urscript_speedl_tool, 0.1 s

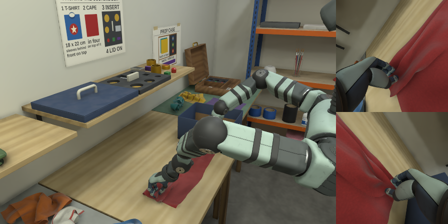R 117 678 1120, -1 100 0, -88 -1 48, 0, tips 13 35 103, 17 48 105, 3 48 104, -11 45 102. L -36 678 807, -1 100 1, 88 1 -48, 0, tips 14 -38 102, 18 -49 104, 3 -49 104, -11 -45 102. Base. Camera 693, 0 39 92, 100 0 0

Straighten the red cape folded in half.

speedl(in_tool([0.000, 0.000, 0.000, 0.00, 0.00, 0.00]), a=5) # right
rq_move(255) # right
set_thumb([0.000, 0.000, 0.000]) # right
set_index([0.000, 0.000, 0.000]) # right
set_middle([0.000, 0.000, 0.000]) # right
set_ring([0.000, 0.000, 0.000]) # right
speedl(in_tool([0.004, -0.021, 0.000, -0.08, 0.03, 0.00]), a=5) # left
rq_move(255) # left
set_thumb([0.000, 0.000, 0.000]) # left
set_index([0.000, 0.000, 0.000]) # left
set_middle([0.000, 0.000, 0.000]) # left
set_ring([0.000, 0.000, 0.000]) # left
set_base([0.000, 0.000, 0.00])
